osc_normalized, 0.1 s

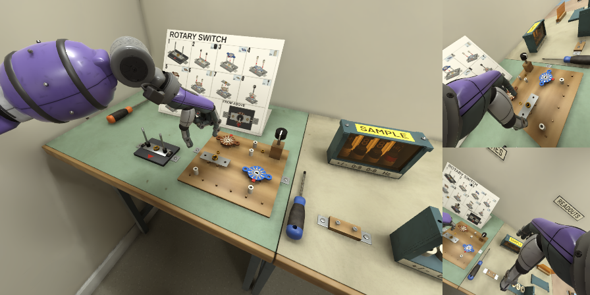R 415 -64 424, 0 0 -100, 100 0 0, 96, tips 15 -12 123, 21 106 124, 4 106 125, -13 107 122. L 496 234 96, -4 -8 -100, -85 53 -1, 38, tips 15 -10 125, 15 -83 125, 6 -44 74, -10 -40 66. Base. Head 25 42. Camera 181 35 394, 67 31 -67, 42 -91 0

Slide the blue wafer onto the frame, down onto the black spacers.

[0.000, 0.000, 0.000, 0.000, 0.000, 0.000, -1.00, 0.000, 0.000, 0.000, 0.000, 0.000, 0.000, 0.000, 0.000, 0.000, 0.000, 0.000, 0.000, 0.020, -0.184, 0.003, 0.028, -0.025, -0.043, 0.19, 0.000, 0.000, 0.000, 0.000, 0.000, 0.000, 0.000, 0.000, 0.000, 0.000, 0.000, 0.000, 0.000, 0.000, 0.000, 0.000, 0.000]
